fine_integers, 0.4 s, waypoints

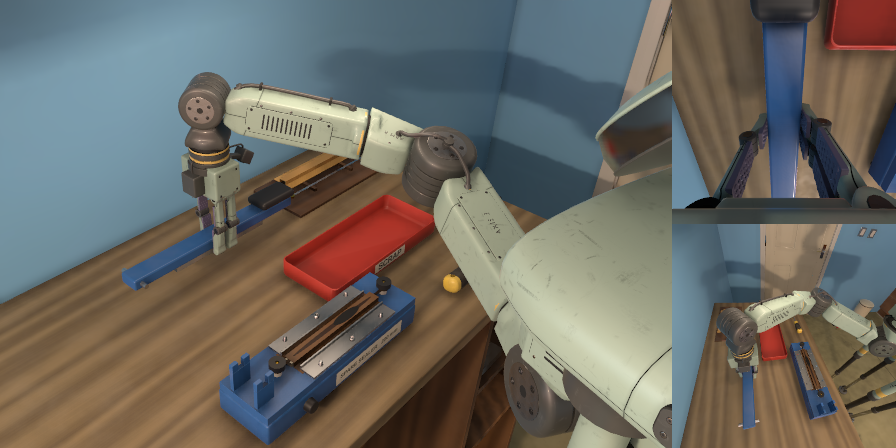R 803 199 104, -1 0 -100, -96 -30 1, 35. Base. Camera -90 548 793, 68 -45 -57, -53 -85 4
80298,19885,10359,25261,-18633,-149,3472,0,0,0

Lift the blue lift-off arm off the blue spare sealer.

80585,19898,3569,25335,-18678,12,1990,-9,-22,-1
